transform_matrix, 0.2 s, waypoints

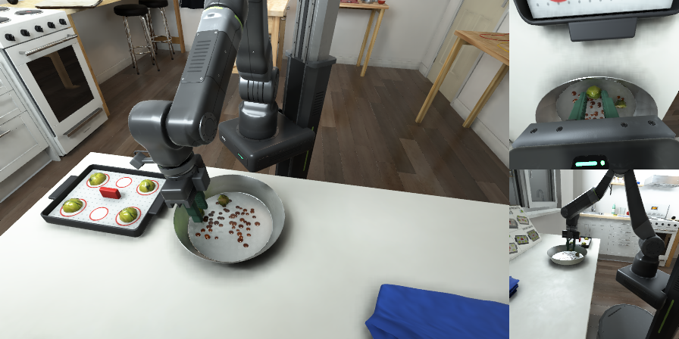R 427 316 833, -14 13 -98, -65 -76 0, 27. Camera 531 680 1280, -42 -62 -66, -84 54 3
matrix: 0.744 -0.652 -0.144 0.427 -0.639 -0.758 0.128 0.316 -0.193 -0.003 -0.981 0.833; gripper: 0.027

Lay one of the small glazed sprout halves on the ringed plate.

matrix: 0.687 -0.714 -0.133 0.435 -0.701 -0.700 0.139 0.304 -0.192 -0.002 -0.981 0.873; gripper: 0.000
